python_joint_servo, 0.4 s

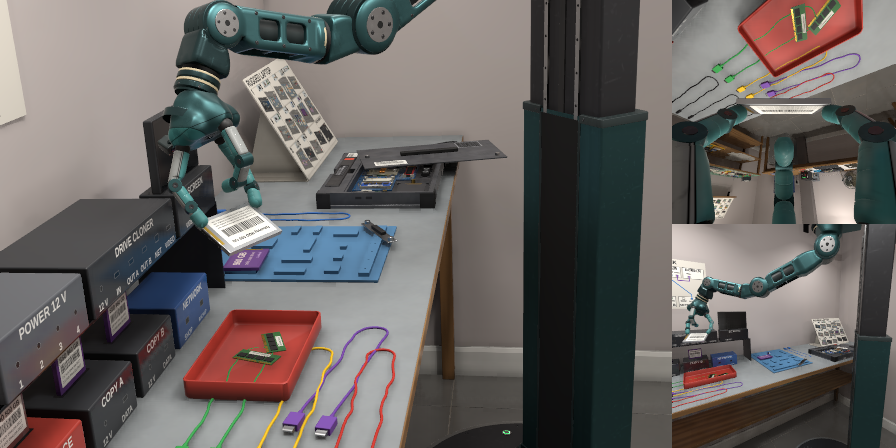R joints -13 57 46 12 -71 -152, 654 233 268, -21 45 -87, -97 4 25, 65, tips 0 -57 153, 50 29 153, 7 -4 122. Torso joints 784. Base. Camera 999 1329 602, -38 -87 -31, -90 42 -6
arm.servo_j([-0.236, 0.997, 0.797, 0.211, -1.236, -2.660])
arm.gripper.move(0.065)
arm.move_thumb(0.000, -0.057, 0.153)
arm.move_index(0.050, 0.029, 0.153)
arm.move_middle(0.007, -0.004, 0.122)
torso.move(0.784)
base.move(0.000, 0.000, 0.000)

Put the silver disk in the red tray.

arm.servo_j([-0.236, 0.996, 0.810, 0.209, -1.249, -2.654])
arm.gripper.move(0.050)
arm.move_thumb(0.000, -0.017, 0.143)
arm.move_index(-0.001, 0.004, 0.135)
arm.move_middle(0.006, -0.004, 0.122)
torso.move(0.771)
